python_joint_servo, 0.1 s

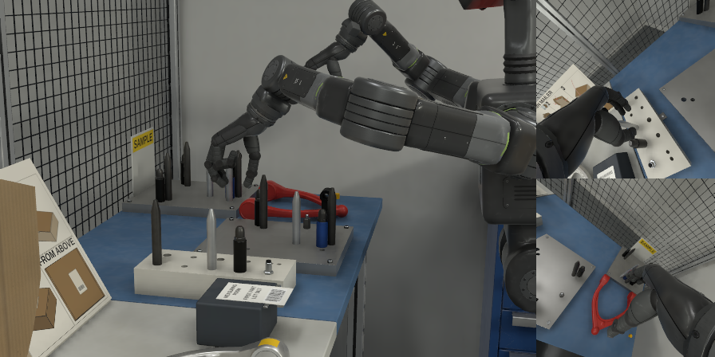R joints 102 61 -60 114 -101 99 -131, 453 -274 315, 0 0 -100, 100 -1 0, 96, tips 15 -12 123, 21 106 124, 4 106 125, -13 107 122, -28 104 102. L joints 115 48 -99 105 75 -71 57, 540 191 215, 0 -1 -100, -100 6 0, 32, tips 15 -23 125, 24 -71 125, 6 -70 125, -10 -40 66, -21 -39 60. Torso joints 255. Base. Camera 157 1599 562, 21 -95 -23, -98 -22 0
right.servo_j([1.779, 1.057, -1.042, 1.985, -1.768, 1.736, -2.286])
right.gripper.move(0.096)
right.move_thumb(0.015, -0.012, 0.123)
right.move_index(0.021, 0.106, 0.124)
right.move_middle(0.004, 0.106, 0.125)
right.move_ring(-0.013, 0.107, 0.122)
right.move_little(-0.028, 0.104, 0.102)
left.servo_j([2.003, 0.837, -1.728, 1.827, 1.305, -1.234, 0.999])
left.gripper.move(0.032)
left.move_thumb(0.015, -0.023, 0.125)
left.move_index(0.024, -0.071, 0.125)
left.move_middle(0.006, -0.070, 0.125)
left.move_ring(-0.010, -0.040, 0.066)
left.move_little(-0.021, -0.039, 0.060)
torso.move(0.255)
base.move(0.000, 0.000, 0.000)

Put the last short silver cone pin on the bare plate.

right.servo_j([1.781, 1.056, -1.042, 1.984, -1.767, 1.737, -2.286])
left.servo_j([1.935, 0.899, -1.726, 1.712, 1.312, -1.134, 0.801])
left.gripper.move(0.033)
left.move_ring(-0.010, -0.040, 0.065)
